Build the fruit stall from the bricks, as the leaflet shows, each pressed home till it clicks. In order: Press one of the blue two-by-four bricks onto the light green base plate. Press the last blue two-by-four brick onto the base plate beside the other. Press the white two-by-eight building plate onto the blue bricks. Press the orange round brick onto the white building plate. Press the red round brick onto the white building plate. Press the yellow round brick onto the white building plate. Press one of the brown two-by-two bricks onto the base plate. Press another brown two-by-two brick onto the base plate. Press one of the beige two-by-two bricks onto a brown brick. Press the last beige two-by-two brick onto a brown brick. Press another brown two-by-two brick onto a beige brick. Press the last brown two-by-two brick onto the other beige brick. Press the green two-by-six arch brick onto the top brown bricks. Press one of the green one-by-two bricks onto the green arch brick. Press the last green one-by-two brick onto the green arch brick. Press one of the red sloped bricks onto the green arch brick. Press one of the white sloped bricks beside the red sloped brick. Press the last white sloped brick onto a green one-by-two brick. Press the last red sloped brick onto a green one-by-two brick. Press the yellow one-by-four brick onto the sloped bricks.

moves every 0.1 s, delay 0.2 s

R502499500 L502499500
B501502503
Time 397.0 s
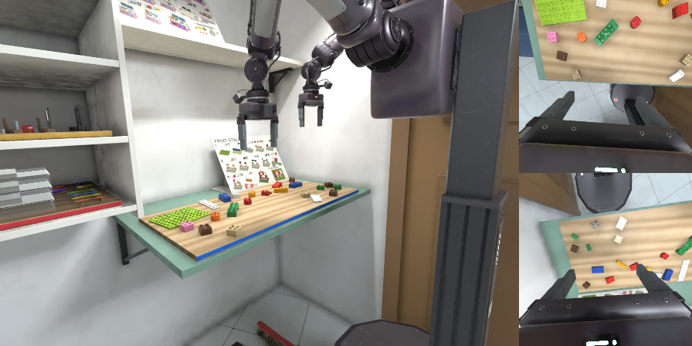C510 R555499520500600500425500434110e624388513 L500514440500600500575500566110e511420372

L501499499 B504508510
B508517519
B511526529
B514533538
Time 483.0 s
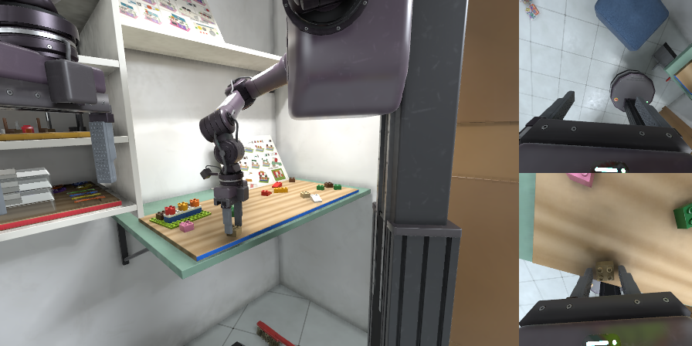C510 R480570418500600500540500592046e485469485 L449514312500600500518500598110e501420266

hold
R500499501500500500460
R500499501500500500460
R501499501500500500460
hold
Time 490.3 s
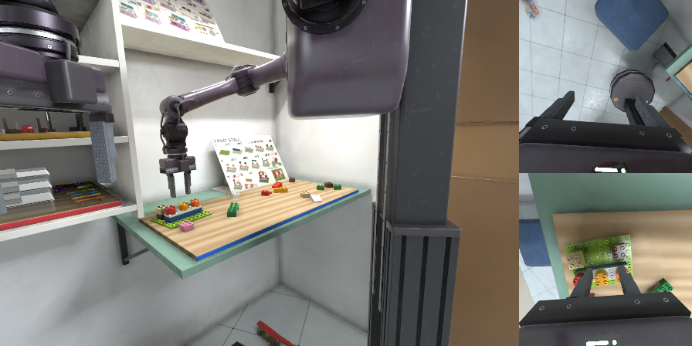C510 R433554463500600500569500572046e493456496 L449514313500600500518500598110e501420265

R554503529500508499500
R554502529500508499500
R554502528500508500500
R554502526500508500500
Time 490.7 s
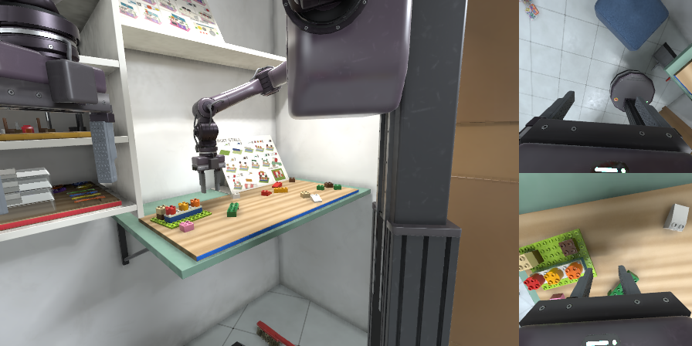C510 R459555478500600500579500562046e520454513 L449514313500600500518500598110e501420265

R556503525500508499500
R556503524500508500500
R556502522500508500500
R557502520500508500500e560495491
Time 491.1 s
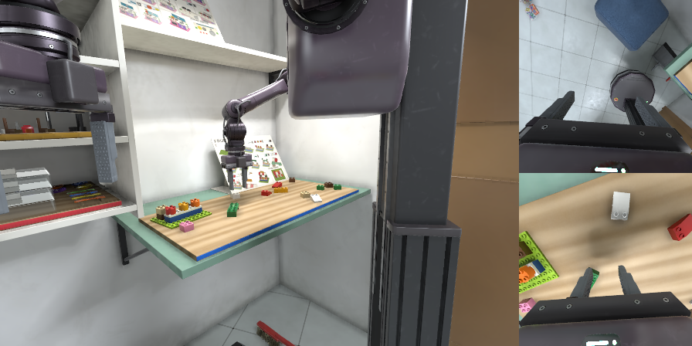C510 R481556488500600500585500553046e540453516 L449514313500600500518500598110e501420266

R557502519500508500500e561495485
R556502518500507500500e558494481
R555501517500507500500e553492477
R555502515500508500500e548490473
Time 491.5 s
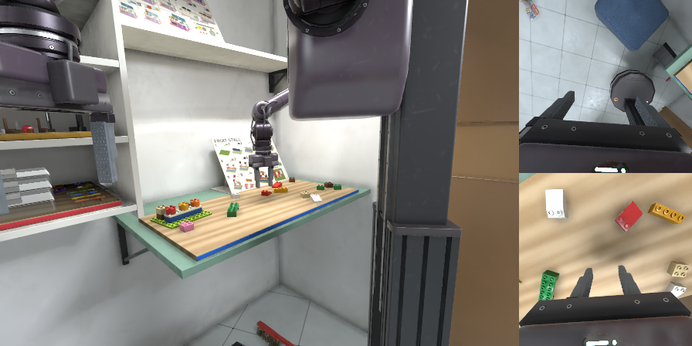C510 R509557499500600500591500541046e575450510 L449514313500600500518500598110e501420266

R555502513500508500500e543487470
R552504511500507500500e535488471
R546506510500506500500e525489476
R533510507500504500500e515494485
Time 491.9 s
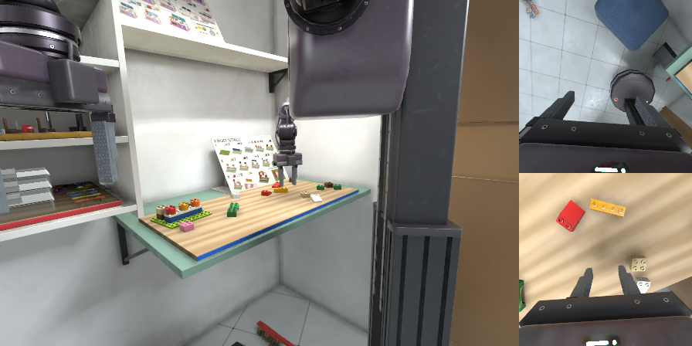C510 R530558505500600500595500531046e591446500 L449514313500600500518500598110e501420266

R519513504
R508509501501501499500
R503503500
R501500499500500500500
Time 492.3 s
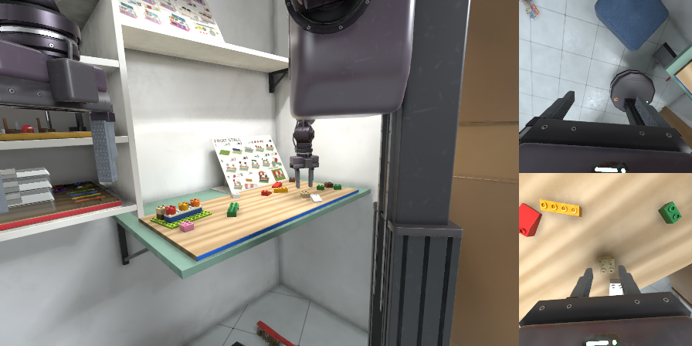C510 R545563508499600500597501525046e598443492 L449514312500600500518500598110e500419266

hold
R501501500
R500507499
R499514498500499501500
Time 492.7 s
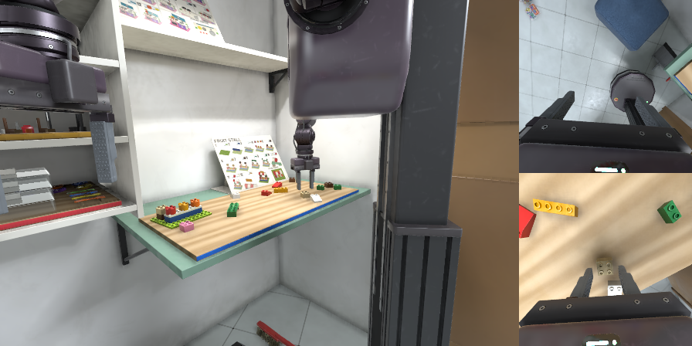C510 R546564508500600500597500524046e598443493 L449514313500600500518500598110e500419266

R500515499
R501512500500499500500
R501506500
hold
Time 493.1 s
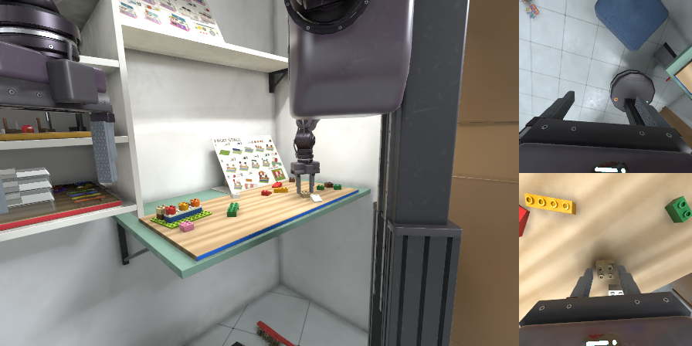C510 R545569507500600500597500525046e596445495 L449514313500600500518500598110e500419266

R501500499
R501500499500500500460e501503499
R501499499500500500460
R501499500500500500460
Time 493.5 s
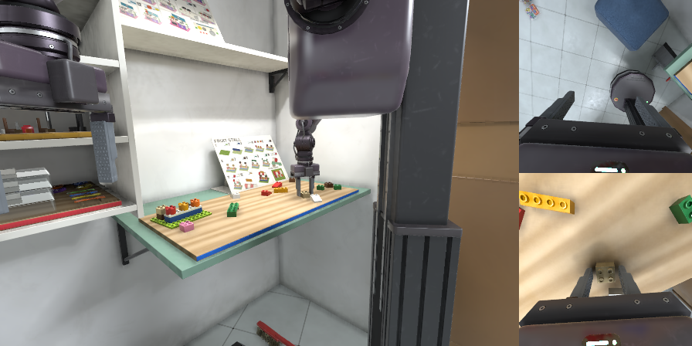C510 R546570507500600500597500526046e595445496 L449514313500600500518500598110e500419266

R501499500500500500460
R501500500500500500469
hold
hold
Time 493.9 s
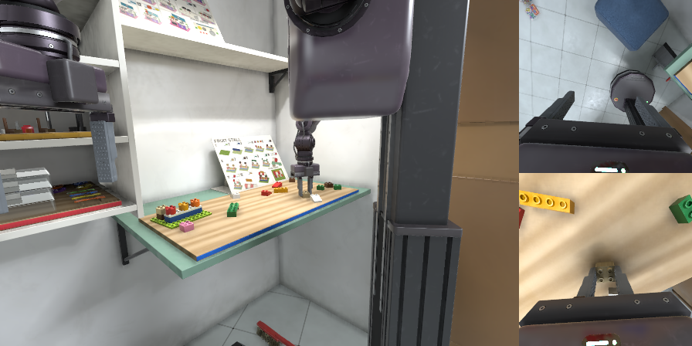C510 R546570507500600500597500526031e595446496 L449514313500600500518500598110e501420266

R501501499
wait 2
R499489499
R496477499
R483471498500497500500e503496497
R468472495500495500500
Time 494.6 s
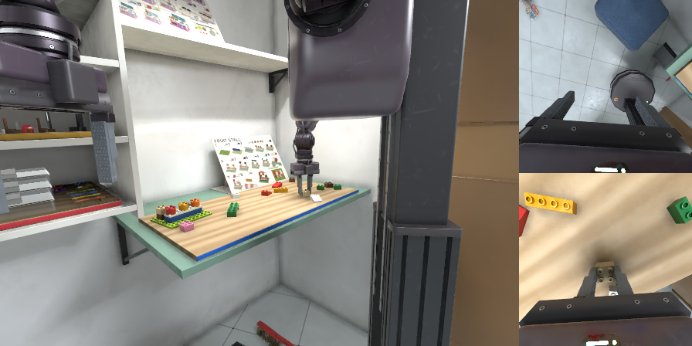C510 R545567507500600500597500526031e596445495 L449514313500600500518500598110e501420266

R455481494500493500500
R448491493500492500500
R445495491500492500500e458514530
R445496490500491500500e453515528
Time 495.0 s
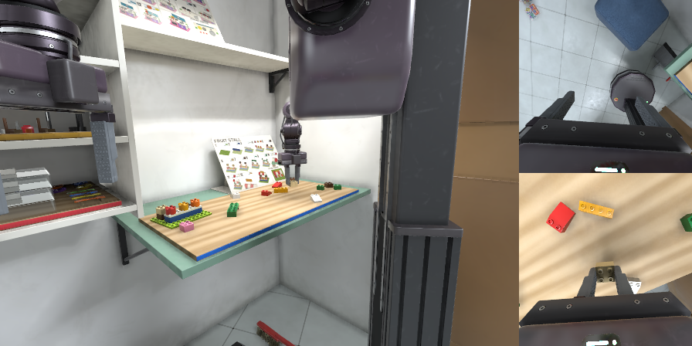C510 R529557505500600500594500534031e592445499 L449514312500600500518500598110e501420266

R446495488500491500500
R446494485500491500500
R445494484500491501500
R444495483500491501500
